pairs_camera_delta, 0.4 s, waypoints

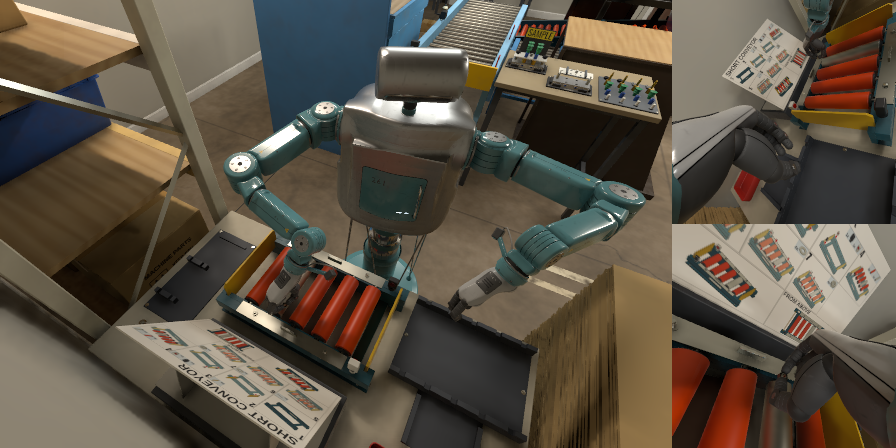R -142 228 888, -2 65 76, -77 47 -42, 2, tips 18 34 106, 18 58 107, 7 44 64. L 296 197 751, -2 65 76, 89 -33 31, 20, tips 15 -29 125, 21 -64 125, 4 -64 125. Base. Camera 941, 1 -65 -76

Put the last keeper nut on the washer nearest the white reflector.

R: position x=+74 y=+62 z=-41 rotation rx=-0.6 ry=-9.7 rz=-11.8 grip=-1 thumb thumb_x=-1 thumb_y=+0 thumb_z=+0 index index_x=+0 index_y=-3 index_z=-2 middle middle_x=+0 middle_y=+0 middle_z=+0 | L: position x=+0 y=+0 z=+0 rotation rx=+0.0 ry=+0.0 rz=+0.1 grip=+1 thumb thumb_x=+0 thumb_y=+0 thumb_z=+0 index index_x=+0 index_y=+0 index_z=+0 middle middle_x=+0 middle_y=+0 middle_z=+0 | base forward=+0 left=+1 turn_left=+0.0
